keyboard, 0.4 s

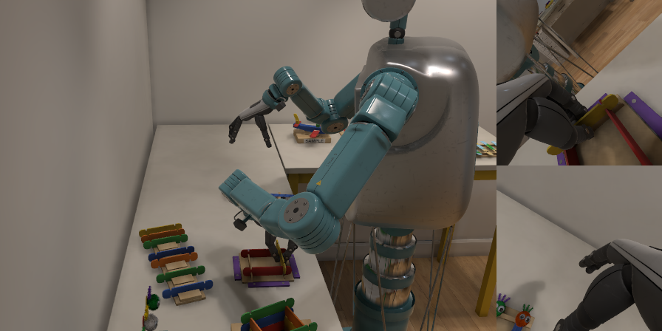R 18 556 1464, 0 100 0, -96 0 28, 96, tips 15 -12 123, 21 106 124, 4 106 125. L 97 717 1077, 4 100 3, -100 4 -9, 0, tips 16 -39 124, 24 -53 125, 6 -52 124. Base. Camera 1508, 1 40 92, 100 -2 0

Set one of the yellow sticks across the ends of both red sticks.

L> r16
